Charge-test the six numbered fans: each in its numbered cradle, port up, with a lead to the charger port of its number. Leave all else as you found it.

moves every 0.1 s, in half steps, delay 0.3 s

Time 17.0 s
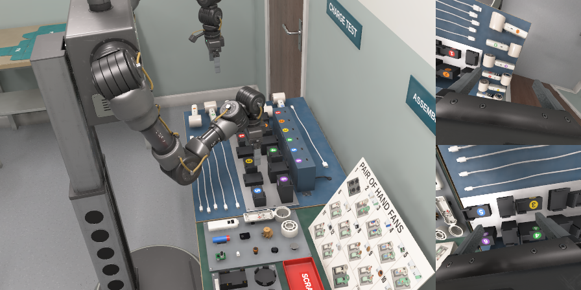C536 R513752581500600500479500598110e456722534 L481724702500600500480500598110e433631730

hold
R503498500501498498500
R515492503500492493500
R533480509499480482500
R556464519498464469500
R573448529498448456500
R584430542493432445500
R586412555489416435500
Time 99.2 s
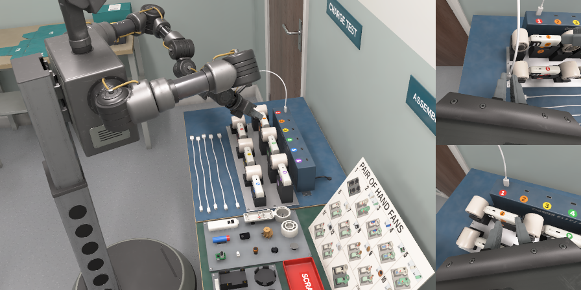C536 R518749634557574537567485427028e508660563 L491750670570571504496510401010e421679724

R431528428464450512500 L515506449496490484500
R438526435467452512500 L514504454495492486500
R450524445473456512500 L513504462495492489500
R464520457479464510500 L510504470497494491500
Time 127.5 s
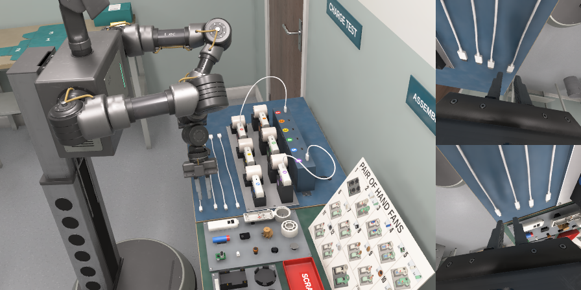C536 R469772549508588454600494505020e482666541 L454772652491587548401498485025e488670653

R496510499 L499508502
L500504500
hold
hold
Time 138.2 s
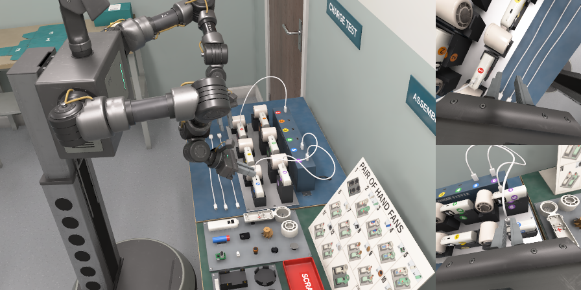C536 R513757562583554510512500401010e484666532 L490759634512597480409502458028e473658700

Re503510478
Re502512480
R500500500e502512482
R500502500e501512485
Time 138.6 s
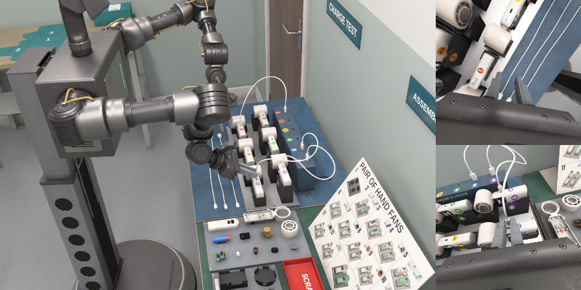C536 R514758562583555510512500401010e484668528 L490759634512597480409502458028e473658699

Re501506492
hold
hold
hold
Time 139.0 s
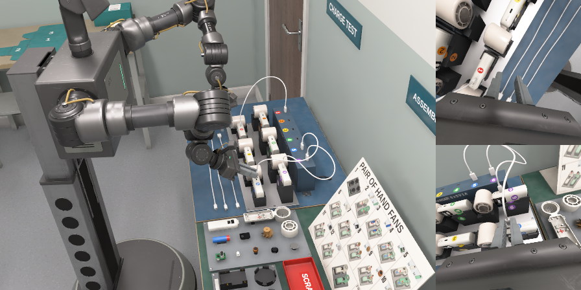C536 R514758562583555510512500401010e485670525 L490759634512597480409502458028e473659700

R499500502
R498504506500502500500
R497508509
R497510509
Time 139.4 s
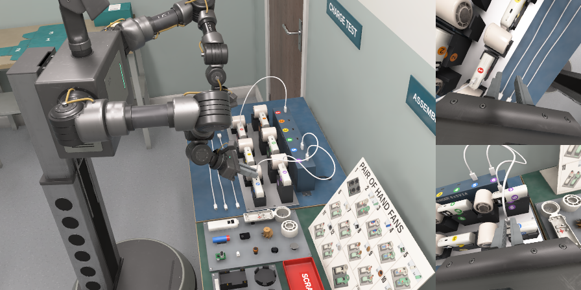C536 R514758562583555510513500401010e485671525 L490759634512597480409502458028e473658700

R499512504
R500514500
R499514497
R498512499499500502500
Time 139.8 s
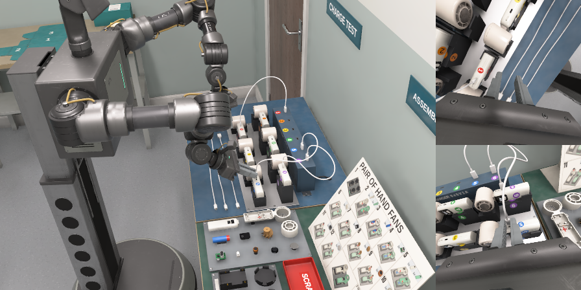C536 R514760564583555510512500401010e484673526 L490759634512597480409502458028e473658700

R498512499e500510487
R498516499e502514482
R498520499e502518480
R498526499500500506500e500512481
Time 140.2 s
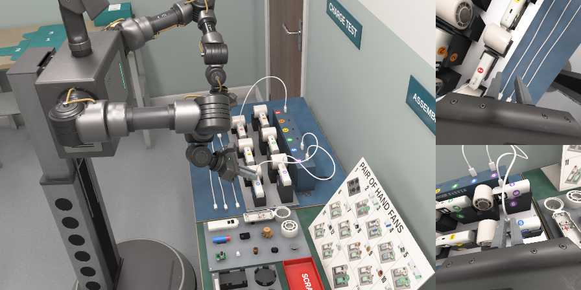C536 R514761564583554510512500401010e484675526 L490759634512597480409502458028e473658699

R498528499e497512482
R498524499
R498522499
hold
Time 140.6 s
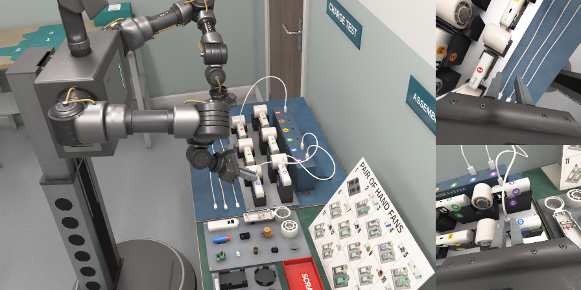C536 R514763564584554510512500401010e484678522 L490759634512597480409503458028e473658699

hold
R498510499
R498502499497500508513
R498500499
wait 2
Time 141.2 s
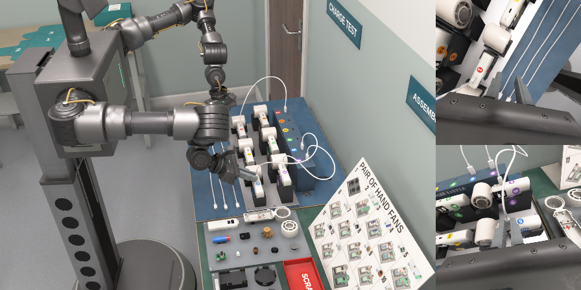C536 R514763564584554510512500401010e484679521 L490759634512597480409503458028e473658699

R496496501
R481488500e501510511
R467480498501498503500e498468569
R466476493499496515500e501424536 L495502503502502501500
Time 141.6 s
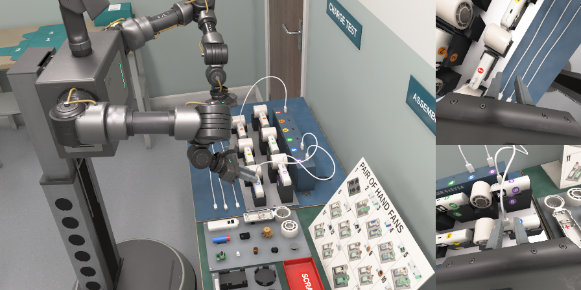C536 R514763564582556509512499401023e484678521 L490759634512597480409502458028e473658700

R476472490499492529500e504412436 L487502508506506502500
R487478489498488546500e498434348 L487500508508508503500
R497490491499480554500e486458337 L489502501507508504500
R507492492498474558500e480458371 L491500501505508504500
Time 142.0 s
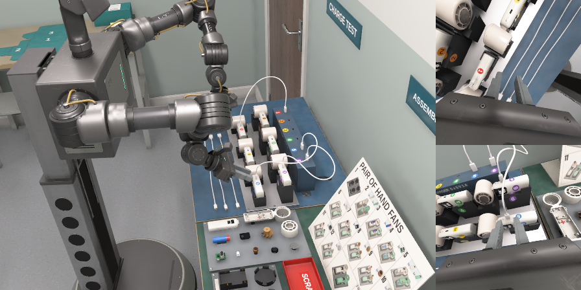C536 R509760563580559511513500401023e484672528 L490759634511597480409502459028e473659699

R504496495494470561500 L487504508505508504500
R490496491487464559500 L483504513507510504500
R470500477479458550500 L480504515509512505500
R442508458474452527500 L477504511511514506500
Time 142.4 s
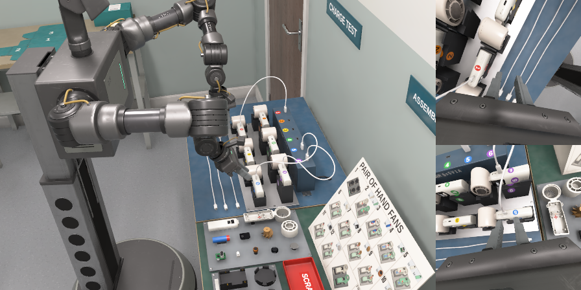C536 R508758560550585517525504403023e482659498 L487759635508598484407502464028e474657698

R415514446472448503500 L475504513513516506500e506510496
R399518443472442491503e498498493 L474504515513516506500e506516494
R404516445475440494500e497514482 L473506518513516506500
R426518448480440510500 L475506517513514506500
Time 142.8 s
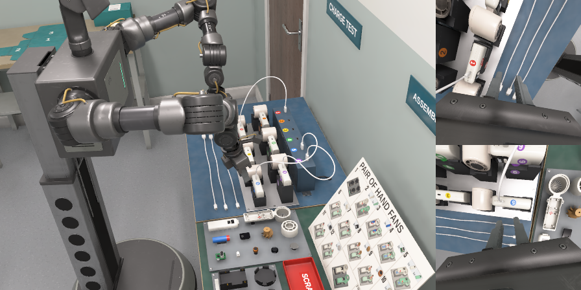C536 R500758555520597513552500415023e480654496 L483760638503599490404500473028e476657695

R455516451482446530500 L481506513511514506500
R478512463487460534500 L487504508509510503500
R493504483493480521500
L497500503
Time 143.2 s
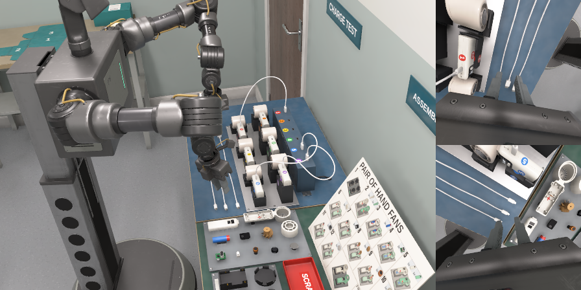C536 R484761545519598505579488440026e480656493 L479761641499600497402498482028e477658694

hold
hold
R501500498 B500500501
B500500511
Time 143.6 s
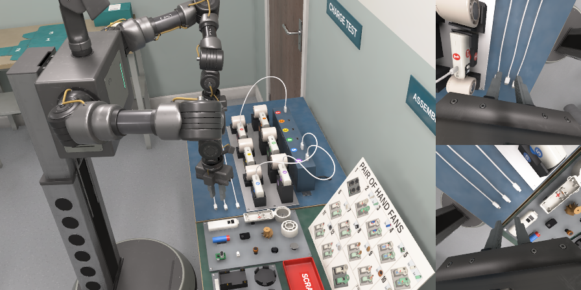C536 R481763541503600501590498455026e479656491 L477762642498600501401498486028e478658692

B500500528
L499500504 B500500543
R500498506 B500500546
B500500536
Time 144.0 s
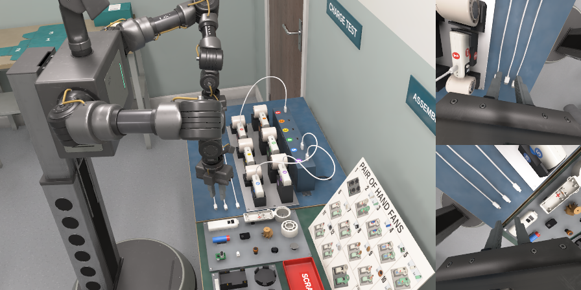C536 R482763542503600502590498457026e482656494 L476761644497600502401498485028e474658695

B500500517
R499502493 L501498494
R499502493500500500500
hold
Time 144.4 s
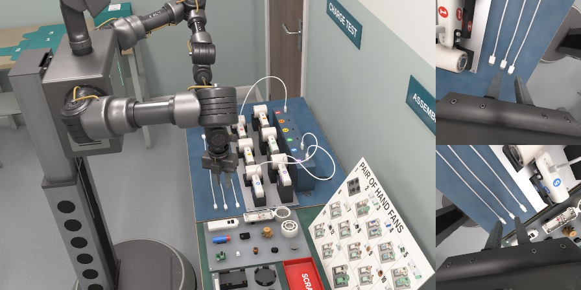C536 R487762556503600501595498468026e491656506 L468762656497600501404498473028e462658705

hold
hold
L500500500
hold
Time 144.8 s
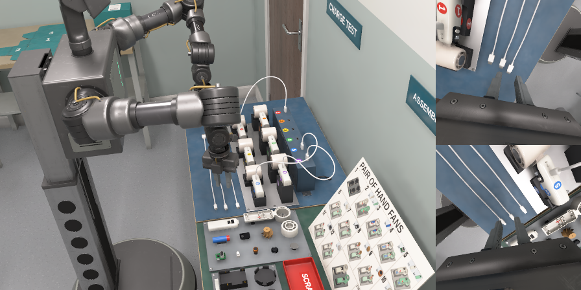C536 R486763555503600502595498467026e491656506 L468761655497600501404498473028e463658704

hold
hold
hold
R488506497485486504500 L485500480508500506500
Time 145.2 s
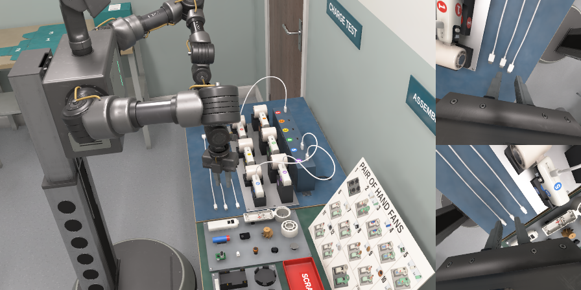C536 R486763555503600501595498467026e491656506 L468761655497600501404498473028e463658704

R478514494470470508497e511506583 L473502460520502514490
R471522490458460509500e511518614 L475514459532506518500
R473526487456460508500e505526618 L488530479541510516483
R477530484453462506495e497530630 L497540505547514509500
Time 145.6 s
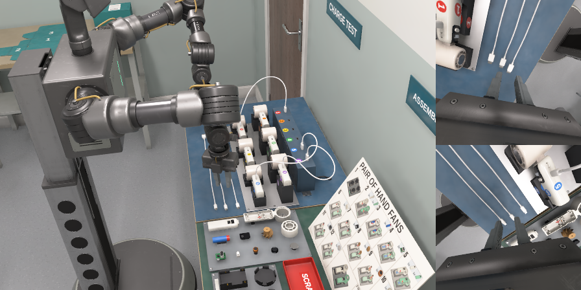C536 R486763555502600499595498470026e491656508 L467762654496600502404497473028e464658702

R481528484454468504500e488532630 L502542528546518502500
R486526487460476500500e485538608 L502538537537518498500
R492526489470482499500e484540579 L502534532527514495500e514530429
R497524492482490500500 L501526521518508495500e508516446
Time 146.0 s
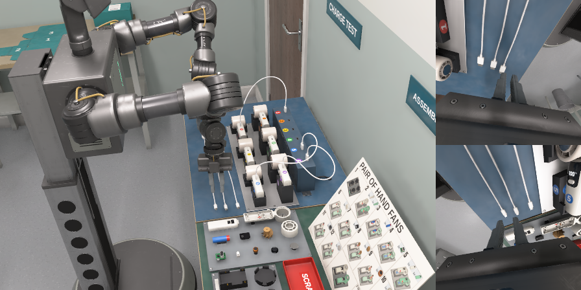C536 R480768552501595470600498498021e492660532 L464767649487595529403494478011e476662676

R501518494491496500500 L502518510e503504466
R499514497496498498500 L501512503503502499500
R498508499498498499500 L500508500
R499502502
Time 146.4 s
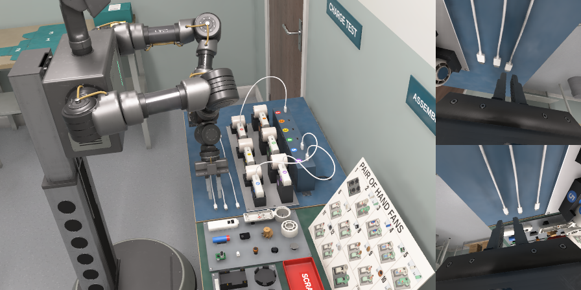C536 R479774550506586449599500512021e489668549 L465774656493587549401500487011e479668659

L499502502
hold
hold
R497514501 L501512485
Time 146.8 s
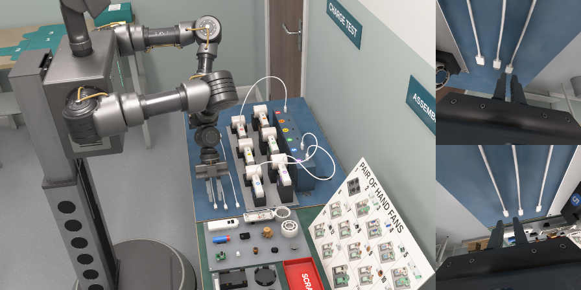C536 R479775550507585448599500512021e489670550 L465775656494587550401500487011e479669658

R495528502 L501526471501502498500
R495532502502500501500 L501530474
R498524499 L502522487
R500516500 L501514498
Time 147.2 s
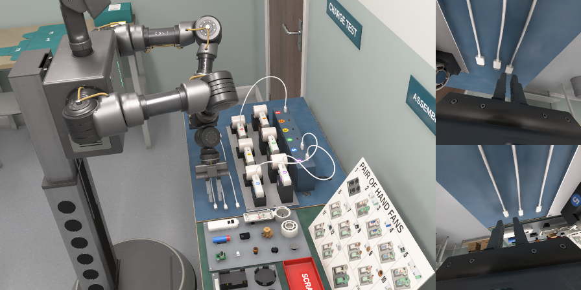C536 R478777550507585448599500512021e489672551 L465777655494587550401500487011e480671656

R499508502501500498495 L500506500500500500512
R499504502
L500500500
hold
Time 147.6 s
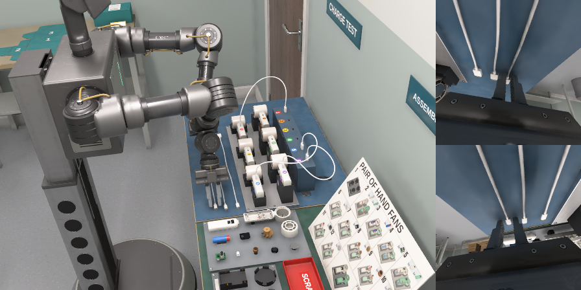C536 R478781550506586449599500512020e489675551 L465781652494586550401501488011e480674654

L501502503
L500500513
L498500523
L497502525
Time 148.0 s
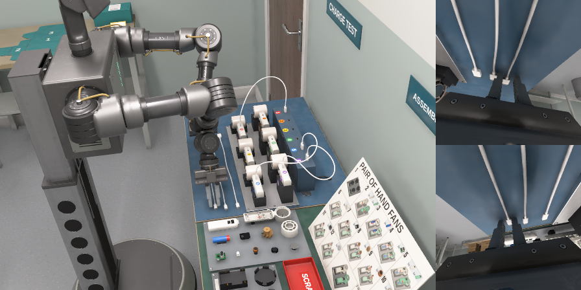C536 R477781550506586449599500513016e489675551 L465781652495586550401501488023e480675654

R503504504501500498484 L498504517500500500477
hold
hold
L503504504500500500500
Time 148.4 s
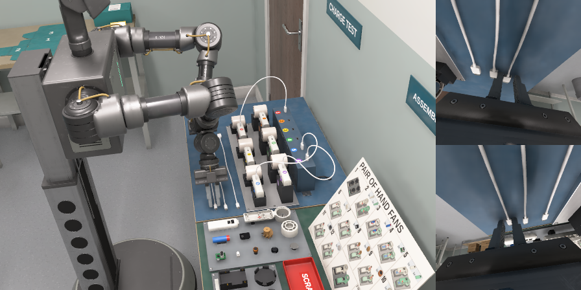C536 R477781550506586449599500512016e489675551 L465781656495586550401501488023e479674657

hold
hold
R504500502 L502498501
R505478507504502500500 L508474493497496496500
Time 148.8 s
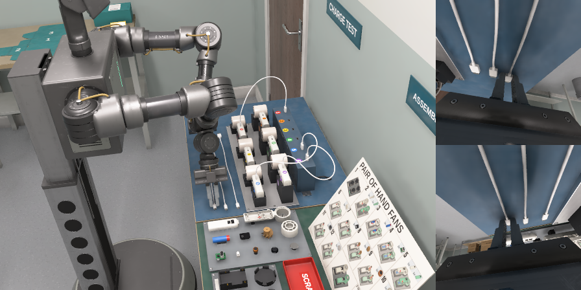C536 R477781550507586449599500513010e488675551 L464781656494586550401500488015e479674657

R506452514508506497500 L515448478491492491500
R509438518516512494500 L532428458480480481500
R513444520524518492500 L545426444469470472500
R520458519529522490500 L561436438464464465500
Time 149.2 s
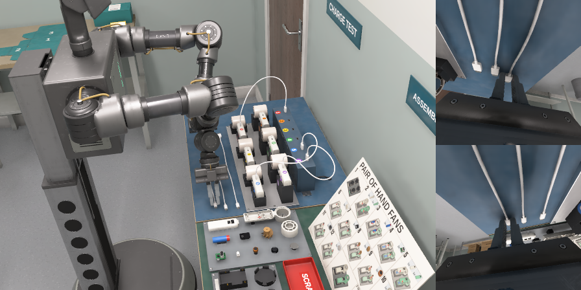C536 R479777552506587451599499511010e489671550 L466777655495588548401503486015e479670659

R525472517530524488500 L568450438465462463500e488446543
R526480515528524487500 L572458439465460463500e489460528
R526482515528524487500 L573460437466460461500e491470522
R523486513527524486500 L572460439468460460500
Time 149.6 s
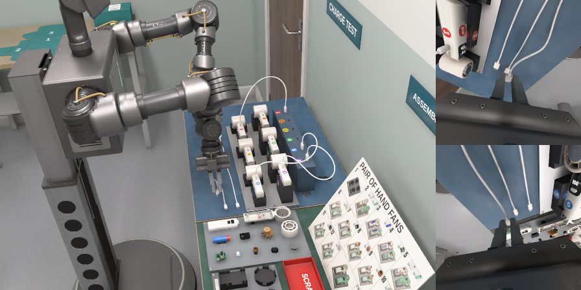C536 R481769555507593464600492498010e491662541 L475765645505595530408516465015e478658666

R522484515525526485500 L573460437468460460500
R522484515521526484500 L574460438469460458500
R524482514521526484500 L572462439469458458500
R523482513519524485500 L569462440471460459500
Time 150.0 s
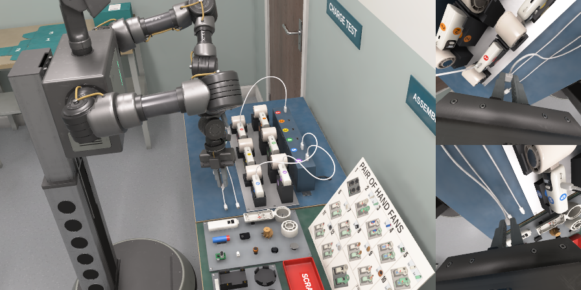C536 R486765558511598481597485479010e492658528 L490757632525596512428527437015e476652671

R521480512519524485500e497484483 L569462440471460459500
R521480512519526485500 L570464443472460457500
R522478510519526485500 L570470447472460457500
R522476509519528485500 L576476448473460456500
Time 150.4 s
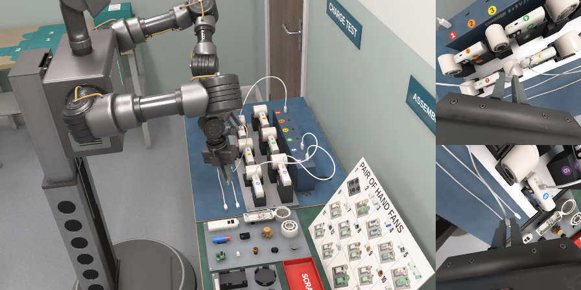C536 R491762561519598492589479460010e492656521 L504749620549587504457528414015e477651667

R522474509520528485500 L585482452473462456500
R523476507522528486500 L601492462474466458500e505542436
R523478507522526486500 L613502473476472462500e503546453
R520482505520524487500 L612510485483480472500e503548475
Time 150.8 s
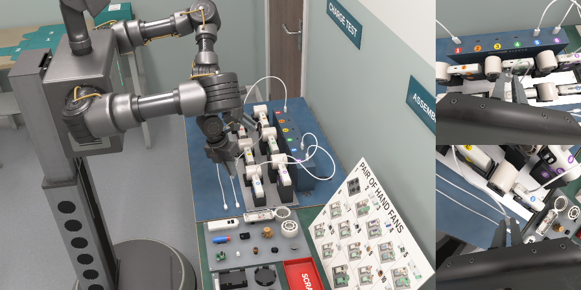C536 R496756563530595501576477439010e492653517 L521743608574567506494515401015e479655650

R518484504516518490500 L601514498489488481500e505552503
R513490502512514493500 L581516506494494490500e504542515
R508492502509508495500 L561514507
R504494502506506496500 L542510505499500497500
